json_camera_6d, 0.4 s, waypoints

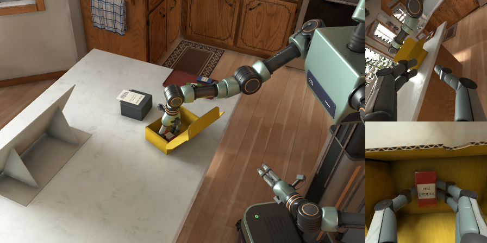R -62 58 1614, -12 68 72, 69 -47 55, 36, tips 0 -26 145, 12 27 146, -12 27 146. L 295 181 1284, -37 -46 80, 60 55 59, 34, tips 0 26 145, 12 -25 147, -12 -25 146. Base. Camera 2073, 4 -74 -67
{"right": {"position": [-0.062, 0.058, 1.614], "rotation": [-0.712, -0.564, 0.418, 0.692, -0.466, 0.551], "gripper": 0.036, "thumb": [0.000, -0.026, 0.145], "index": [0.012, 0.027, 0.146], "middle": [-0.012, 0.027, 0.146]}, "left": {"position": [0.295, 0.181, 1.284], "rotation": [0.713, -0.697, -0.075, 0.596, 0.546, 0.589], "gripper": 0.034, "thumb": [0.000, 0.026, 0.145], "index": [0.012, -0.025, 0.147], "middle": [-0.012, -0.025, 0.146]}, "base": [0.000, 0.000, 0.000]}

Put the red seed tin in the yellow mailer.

{"right": {"position": [-0.062, 0.059, 1.615], "rotation": [-0.712, -0.565, 0.418, 0.693, -0.464, 0.552], "gripper": 0.046, "thumb": [0.000, -0.032, 0.145], "index": [0.012, 0.032, 0.146], "middle": [-0.012, 0.033, 0.146]}, "left": {"position": [0.295, 0.181, 1.284], "rotation": [0.713, -0.698, -0.074, 0.596, 0.547, 0.588], "gripper": 0.034, "thumb": [0.000, 0.026, 0.145], "index": [0.012, -0.025, 0.147], "middle": [-0.012, -0.025, 0.146]}, "base": [0.000, 0.000, 0.000]}
